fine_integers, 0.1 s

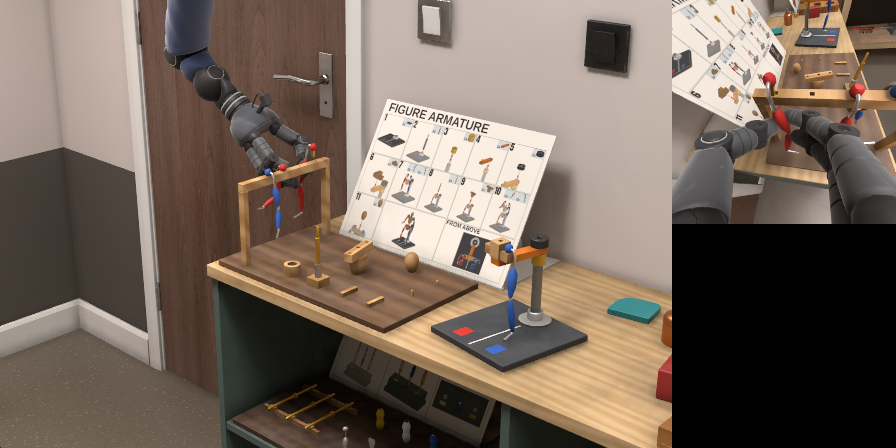R 808 -321 151, 8 -79 -60, -98 3 -17, 9, tips 0 -17 173, 15 9 177, -15 20 178. Base. Camera -822 -1634 825, 75 56 -35, 60 -80 -1
80771,-32113,15145,16113,-18128,9789,920,0,-1713,17341,1517,886,17705,-1517,2027,17807,0,0,0

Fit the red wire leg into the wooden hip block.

81848,-30762,17443,16171,-18204,9719,0,0,-986,17034,1517,-442,17147,-1517,2065,17815,2,-4,-4
